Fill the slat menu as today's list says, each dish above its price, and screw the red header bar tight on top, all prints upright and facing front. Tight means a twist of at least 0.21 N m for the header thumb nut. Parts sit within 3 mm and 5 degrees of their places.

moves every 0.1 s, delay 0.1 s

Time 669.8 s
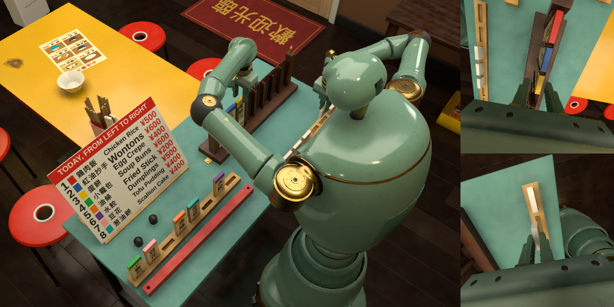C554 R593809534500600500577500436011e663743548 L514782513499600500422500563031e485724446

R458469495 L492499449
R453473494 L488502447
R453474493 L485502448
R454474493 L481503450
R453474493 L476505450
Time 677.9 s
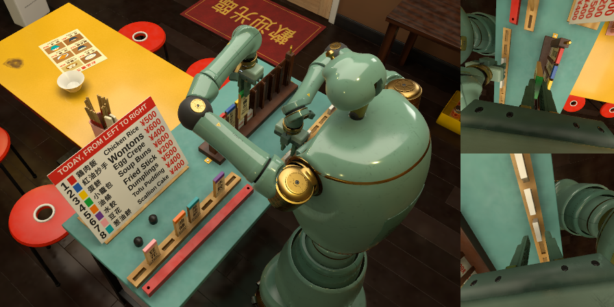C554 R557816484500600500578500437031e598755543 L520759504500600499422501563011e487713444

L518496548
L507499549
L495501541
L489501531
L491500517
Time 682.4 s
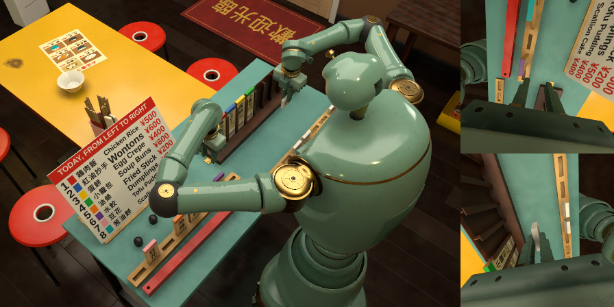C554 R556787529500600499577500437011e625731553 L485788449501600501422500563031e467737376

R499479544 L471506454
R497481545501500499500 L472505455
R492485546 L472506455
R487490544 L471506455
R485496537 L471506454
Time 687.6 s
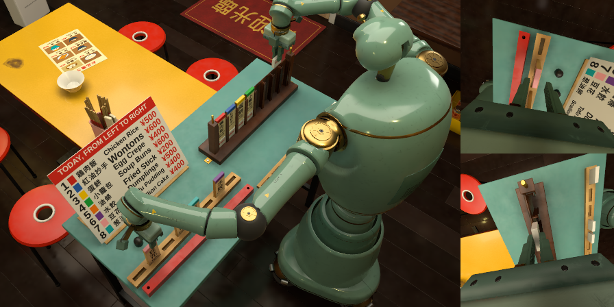C554 R548776563500600500577500437011e620725573 L444797385500600500422500563031e516742374

R497499495 L498500494 B501495499
R498499497 L499500496 B501496499
R499500498 L499499498
L500499498 B501499499
R500499498500499500500
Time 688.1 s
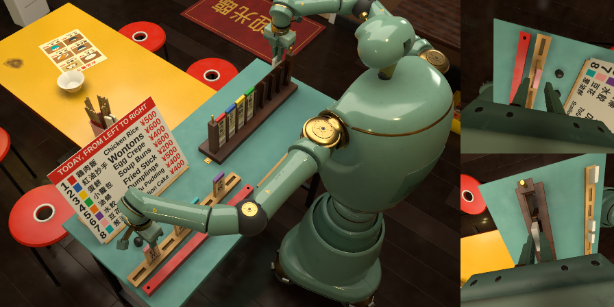C554 R548776563500600500577500436011e620725574 L444797385500600500422500563031e517742376

hold
hold
hold
R500509499 L500506499
R500519499501500501500 L500512499
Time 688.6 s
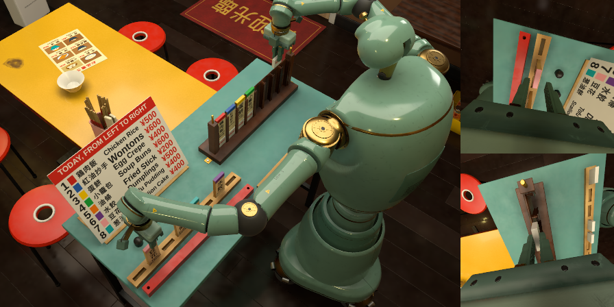C554 R548778563500600500577500437011e620726574 L444798385500600500422500563031e516742376

R500522499 L500513499
R501521499 L501511499
R501519499 L501510499501499500500
R501518499 L500509500
R500511499 L500506500500500500500
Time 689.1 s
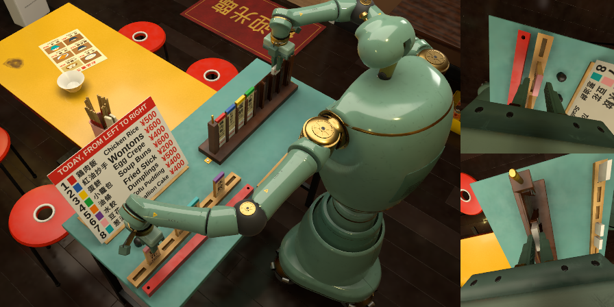C554 R548789563499600501577501437011e620733575 L444805385500600500422500562031e516742376

hold
hold
R500499499500500500520 L500499500500500500469
L500499500
hold
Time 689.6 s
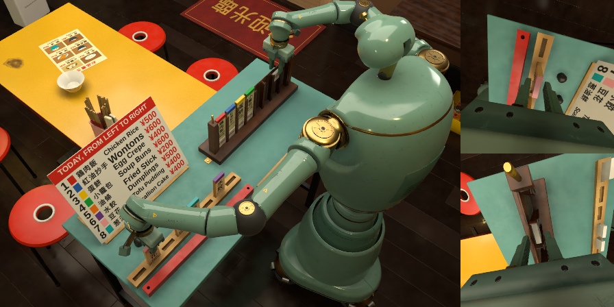C554 R548790563500600501577501437031e620733575 L444805385500600500422500563011e516742376

R501499500
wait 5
R501500500 L501499500
hold
R501499500
hold
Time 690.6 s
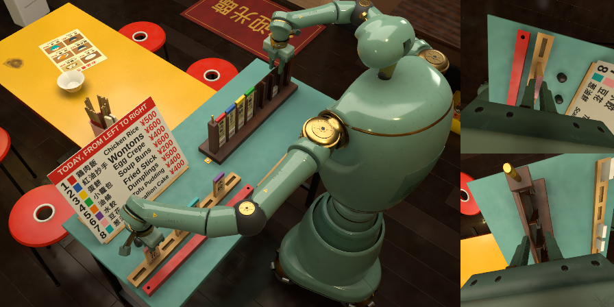C554 R548790563500600501577501437031e620733575 L444805385500600500422500563011e516742376

hold
R501489500 L500488500
R503479500 L499475501
R516479496 L496463504
R532486492499500500500 L491455509
R543497489 L492452516
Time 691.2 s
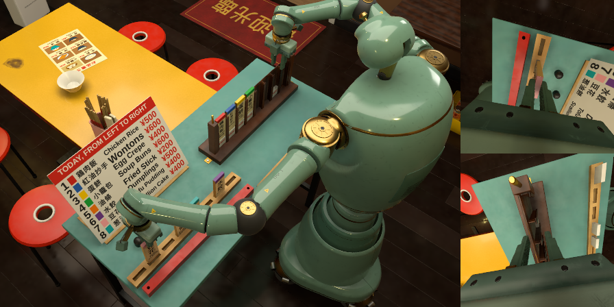C554 R553783562499600501577501437031e626728578 L443793386500600500422500563011e514740378

R549507486 L496453522e488496512
R550515484 L507463530
R549521484e537518513 L518474538
R548524485 L527484541500500500500
R548525485 L532491543
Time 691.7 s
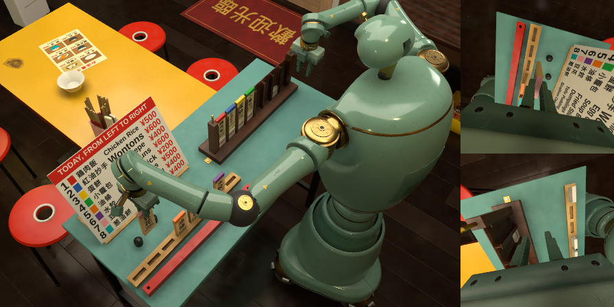C554 R579789555499600501577501437031e647735586 L446773402499600499422500563011e513737379

R548525484 L533495544
R546526484 L533496543
R542531486499499499500 L533495543e499498501
R536536488 L533495544e495500504
R522535493 L533495544e492499507
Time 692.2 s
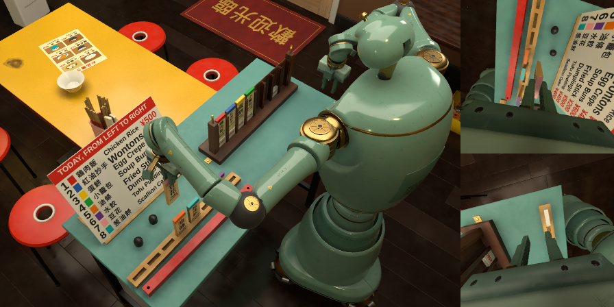C554 R604805548499600500578501437031e665745587 L464770426499600499422500563011e514735378

R510531496 L533496544
R503518498 L533496544
L533496544
R500500500 L534495544
L534495543
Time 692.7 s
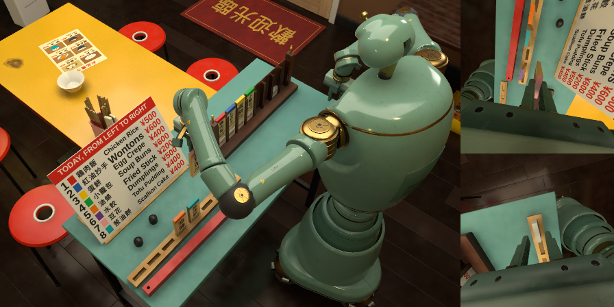C554 R608816546500600500578500437031e667749587 L482767450500600500422500563011e505734387

L533495543
L534495544
L533496544
L533495544e480498547
L534495544e485486546
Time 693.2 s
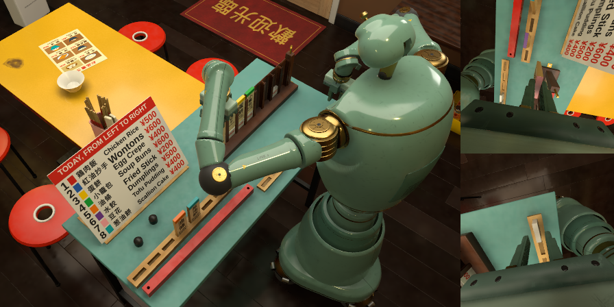C554 R608816546500600500578500437031e666750587 L500765474500600499422501563011e492737411

L534494543e489482546
L533494542501501500500e493482548
L533495543e497484552
L533495543
L534495543
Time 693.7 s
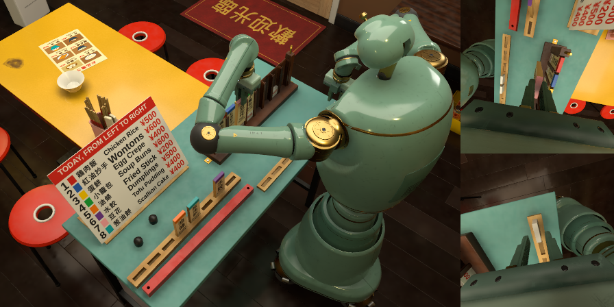C554 R608816546500600500578500437031e666749587 L518762498500600499422500563011e489727439

L533495543
L532495543
L532495543e516494550
L533495542e520496549
L533495543e524494547
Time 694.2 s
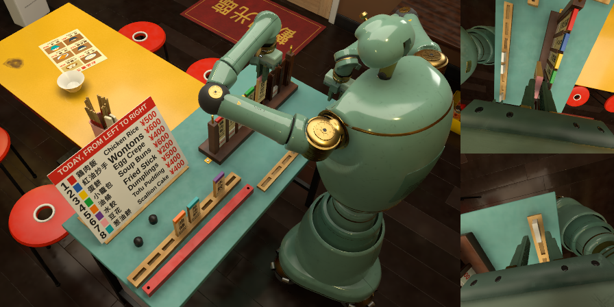C554 R608816546500600500578500437031e666750587 L536760522500600499422501563011e497722468

L533495543e527495544
L532496544e530496542
L528496544e532499539
L518497548
L507498549
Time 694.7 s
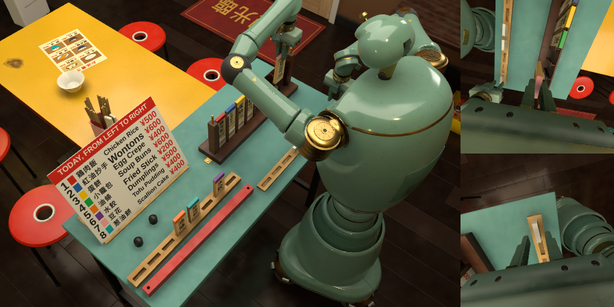C554 R608816546500600500578500437031e666750587 L552757547500600499423501563011e514720492

L496501541
L488502531
L490501516
L496500505
hold
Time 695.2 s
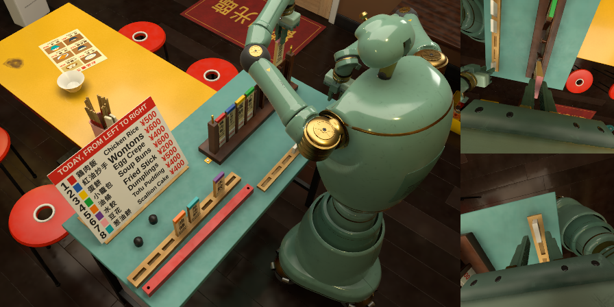C554 R608816546500600500578500437031e666750587 L550758564500600500422501563011e523722499

hold
hold
hold
L499500499
hold
L499499500
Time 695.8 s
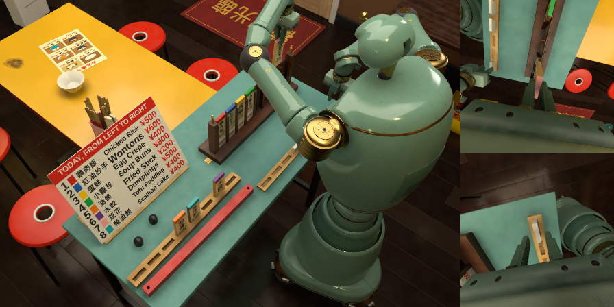C554 R608816546500600500578500437031e667750587 L550758564500600500423500563011e523722499

hold
hold
hold
R500504499 L501513499
R500508499500501500500 L501526498
R500510500 L500531499
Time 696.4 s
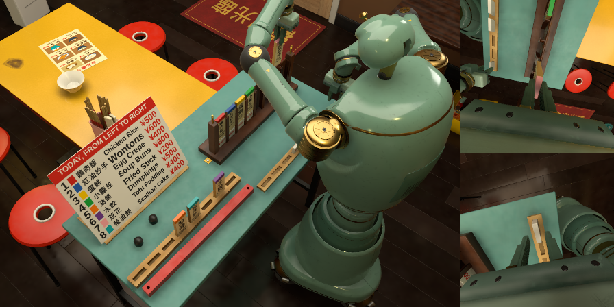C554 R608818546500600500578500437031e666751587 L550762564500600500423500563011e521726499

R500510500500501500500 L500532499
R500508499 L501539499e496531501
R500507499 L501547499e497536501
R500507500 L500543500e498532499
R501506500 L500533499500500500500
